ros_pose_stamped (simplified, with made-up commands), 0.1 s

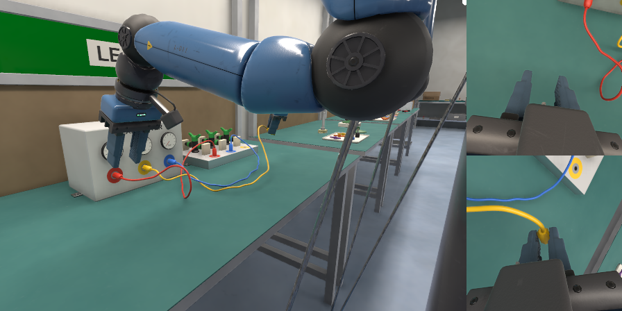R 453 -345 942, 43 -31 -85, 59 -62 53, 15. L 439 240 954, 43 3 -90, 2 -100 -3, 34. Base. Camera -31 474 1078, 61 -75 -25, -77 -63 -1
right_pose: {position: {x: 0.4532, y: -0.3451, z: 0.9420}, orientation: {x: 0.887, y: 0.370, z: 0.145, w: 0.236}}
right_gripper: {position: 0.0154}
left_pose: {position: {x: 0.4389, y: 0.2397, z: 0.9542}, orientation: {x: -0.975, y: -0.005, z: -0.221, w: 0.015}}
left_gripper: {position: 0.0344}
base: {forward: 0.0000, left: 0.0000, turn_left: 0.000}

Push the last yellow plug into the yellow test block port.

right_pose: {position: {x: 0.4888, y: -0.3609, z: 0.9455}, orientation: {x: 0.901, y: 0.319, z: 0.199, w: 0.216}}
right_gripper: {position: 0.0004}
left_pose: {position: {x: 0.4389, y: 0.2397, z: 0.9541}, orientation: {x: -0.975, y: -0.005, z: -0.221, w: 0.015}}
base: {forward: 0.0001, left: 0.0000, turn_left: 0.000}
